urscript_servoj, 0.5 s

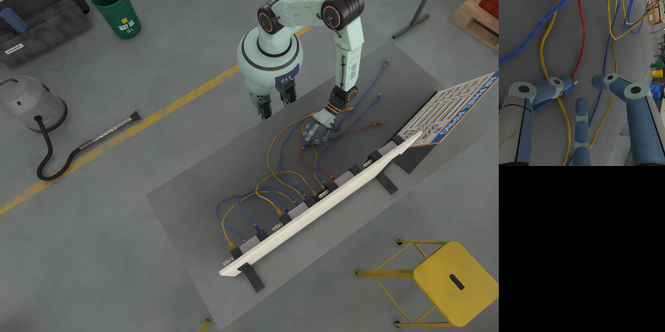R joints -7 45 119 93 -55 45, 446 -145 900, 17 -80 -58, -78 -47 41, 30, tips 0 -23 146, 19 11 147, -19 11 147. Torso joints 314. Base. Camera 835 -601 2083, -35 14 -93, 55 83 -8
servoj([-0.1282, 0.7790, 2.0765, 1.6268, -0.9593, 0.7932])
rq_move(202)
set_thumb([0.000, -0.023, 0.146])
set_index([0.019, 0.011, 0.147])
set_middle([-0.019, 0.011, 0.147])
set_torso([0.314])
set_base([0.000, 0.000, 0.0000])

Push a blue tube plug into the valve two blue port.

servoj([-0.1549, 0.7606, 2.0516, 1.7070, -0.9546, 0.7430])
set_thumb([0.000, -0.024, 0.146])
set_index([0.020, 0.012, 0.147])
set_middle([-0.020, 0.011, 0.147])
set_base([0.000, 0.000, 0.0001])
